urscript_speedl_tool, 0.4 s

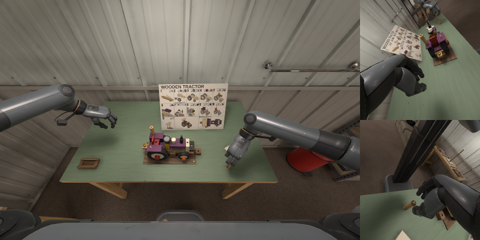R 266 603 255, 2 100 -1, -70 0 -71, 31, tips 17 23 124, 26 70 125, 6 70 125, -13 41 66. L -365 515 394, 1 100 1, -94 1 -34, 15, tips 17 -31 124, 25 -63 124, 6 -62 124, -13 -40 67. Base. Head 0 50. Camera 1528, 0 77 64, 100 0 0

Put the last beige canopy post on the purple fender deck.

speedl(in_tool([-0.001, 0.005, 0.061, 0.01, -0.02, 0.00]), a=5) # right
rq_move(208) # right
set_thumb([0.002, 0.027, -0.008]) # right
set_index([0.001, -0.010, -0.003]) # right
set_middle([0.000, -0.012, -0.005]) # right
set_ring([0.000, 0.000, -0.004]) # right
speedl(in_tool([0.000, 0.000, 0.000, 0.00, 0.00, 0.00]), a=5) # left
rq_move(214) # left
set_thumb([0.000, 0.000, 0.000]) # left
set_index([0.000, 0.000, 0.000]) # left
set_middle([0.000, 0.000, 0.000]) # left
set_ring([0.000, 0.000, 0.000]) # left
set_base([0.000, 0.000, 0.000])
set_head([0.00, 0.00])
